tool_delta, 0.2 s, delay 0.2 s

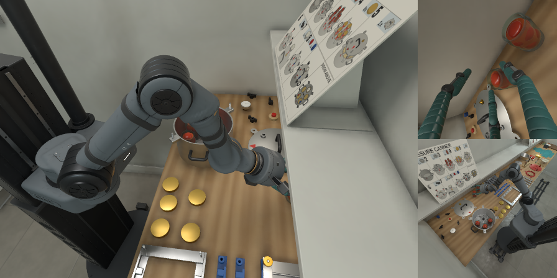R 267 600 404, 82 56 12, -15 41 -90, 81. Base. Camera 712, -3 72 70, 100 4 0

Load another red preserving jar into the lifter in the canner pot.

R500500502500500500471 B500500500
